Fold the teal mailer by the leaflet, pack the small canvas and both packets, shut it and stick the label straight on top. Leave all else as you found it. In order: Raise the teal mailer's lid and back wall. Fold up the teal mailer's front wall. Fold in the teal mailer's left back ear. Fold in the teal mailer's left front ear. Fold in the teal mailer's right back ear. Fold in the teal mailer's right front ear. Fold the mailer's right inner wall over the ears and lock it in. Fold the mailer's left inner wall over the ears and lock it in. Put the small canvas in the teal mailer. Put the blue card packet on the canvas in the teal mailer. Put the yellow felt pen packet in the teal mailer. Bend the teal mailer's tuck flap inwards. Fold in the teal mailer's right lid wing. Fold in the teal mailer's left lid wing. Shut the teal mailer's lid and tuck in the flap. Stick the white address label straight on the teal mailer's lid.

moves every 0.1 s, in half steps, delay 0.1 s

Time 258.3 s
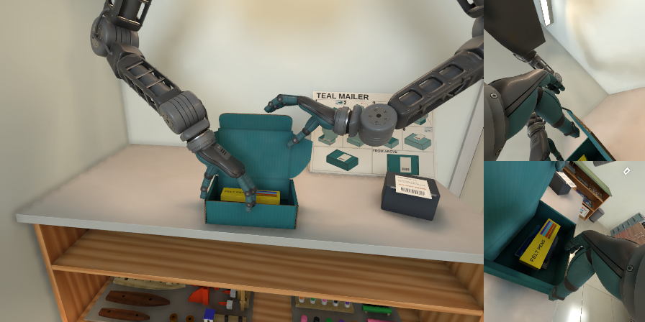C521 R492581394493600501598507481096t516492623i521604624m504605625r487605622e414494453 L527545423425559529548580464089t516505625i521402625m504401625r488401622e643484412

Rt500503501
hold
hold
R499496502 L520500499
R499488502m500500501 L542498497
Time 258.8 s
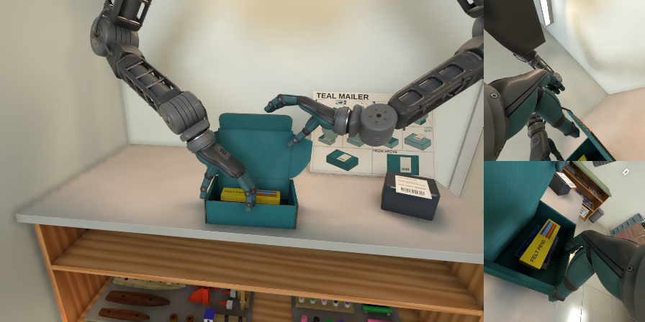C521 R492581394494600501598506481096t515491623i521604624m504605625r487605622e414494453 L527545423425559529548580464089t516505625i521402625m504401625r488401622e643484412

R500484503 L561496498
R502484501t500499500 L565498496e532458494
R506488500t500496500 L563502492
R514494496m500500499 L560506489501500498500t499496500i500505500m500505500r500505500
